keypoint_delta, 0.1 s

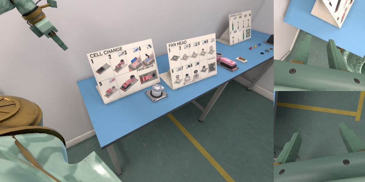R 511 243 224, 29 89 36, 77 0 -63, 74. L -335 244 547, 26 94 24, 68 0 -73, 32. Base. Head 40 44. Camera 585, 0 69 72, 100 0 0

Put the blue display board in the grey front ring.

R501501501501500499500500499 L501500501 B475536450 E500500
